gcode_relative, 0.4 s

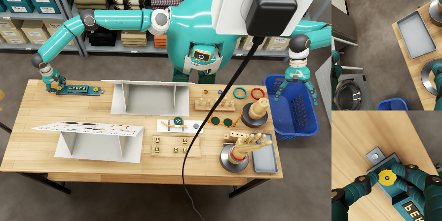R 252 -785 910, 0 0 -100, -84 54 0, 18, tips 0 -20 145, 12 14 146, -12 18 146. L 453 346 1170, 63 17 -76, -34 -82 -46, 126, tips 0 75 145, 12 -74 147, -12 -74 147. Base. Camera 961 -209 2066, -45 1 -89, -1 100 1

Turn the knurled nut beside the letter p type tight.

T1 G91 G1 X-0.3 Y0.6 Z0.1 A0.1 B-0.5 C24.4 S24.3
T1 M100 (thumb) 0.0 -8.4 2.1
T1 M100 (index) 0.0 6.3 0.9
T1 M100 (middle) 0.0 7.5 1.1
